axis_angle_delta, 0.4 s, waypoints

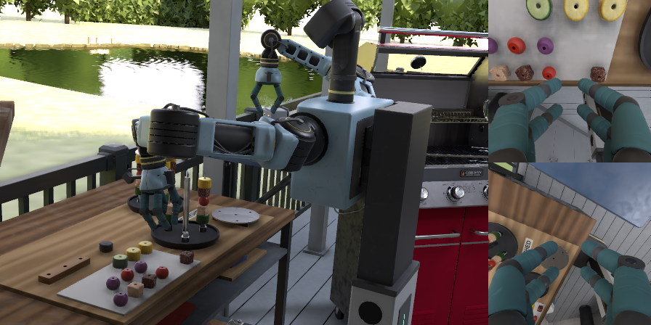R 443 -372 338, -1 0 -100, -88 -48 0, 27, tips 19 -22 131, 19 22 131, -19 22 131, -19 -22 131. L 369 269 140, -22 -2 -97, 8 -100 0, 18, tips 19 17 131, 19 -17 131, -19 -17 131, -19 18 131. Base. Camera -467 1403 639, 47 -85 -24, -87 -50 6

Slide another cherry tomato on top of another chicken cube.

right position: 0.0 0.0 0.0; rotation: -0.90 -0.44 -0.03 0.1; gripper: 2.7; thumb: 0.0 0.0 0.0; index: 0.0 0.0 0.0; middle: 0.0 0.0 0.0; ring: 0.0 0.0 0.0
left position: -3.1 4.4 -5.3; rotation: 0.86 0.46 -0.22 0.3; gripper: 1.8; thumb: 0.0 -0.1 0.0; index: 0.0 0.0 0.0; middle: 0.0 0.0 0.0; ring: 0.0 0.0 0.0
base: 0.0 0.0 0.0
